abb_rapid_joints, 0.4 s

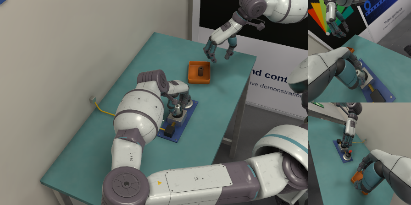R joints 129 56 -73 122 97 -69 8, 628 -103 165, 0 0 -100, 50 86 0, 36, tips 21 30 153, 30 86 154, 5 86 154. L joints -27 115 67 122 120 -53 -34, 596 176 83, 0 -1 -100, -17 99 -1, 30, tips 23 -33 153, 30 -83 155, 5 -84 155. Torso joints 280. Camera -91 823 1133, 54 -42 -73, -65 -75 -5
T_ROB_R: MoveAbsJ [128.8,56.1,-72.9,121.6,96.8,-69.0,7.8], vmax, fine, tool0;
T_ROB_R: g_MoveTo 36.0;
T_ROB_R: Set_thumb [21.2,29.7,152.9];
T_ROB_R: Set_index [30.2,86.1,154.3];
T_ROB_R: Set_middle [5.3,86.2,154.2];
T_ROB_L: MoveAbsJ [-26.6,114.8,66.8,121.9,120.0,-52.9,-33.6], vmax, fine, tool0;
T_ROB_L: g_MoveTo 30.4;
T_ROB_L: Set_thumb [22.9,-33.0,152.9];
T_ROB_L: Set_index [30.0,-83.4,154.8];
T_ROB_L: Set_middle [5.4,-84.2,155.1];
Set_torso [280.2];

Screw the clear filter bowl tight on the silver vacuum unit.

T_ROB_R: MoveAbsJ [128.4,56.1,-73.2,121.6,96.5,-68.7,7.7], vmax, fine, tool0;
T_ROB_R: g_MoveTo 35.7;
T_ROB_R: Set_thumb [21.4,30.3,152.9];
T_ROB_R: Set_index [30.2,85.2,154.3];
T_ROB_R: Set_middle [5.3,85.7,154.2];
T_ROB_L: MoveAbsJ [-35.6,123.5,74.4,109.7,135.5,-75.5,-76.1], vmax, fine, tool0;
T_ROB_L: g_MoveTo 15.6;
T_ROB_L: Set_thumb [20.1,-60.7,144.0];
T_ROB_L: Set_index [29.1,-62.4,148.1];
T_ROB_L: Set_middle [6.5,-70.9,150.0];
Set_torso [284.6];
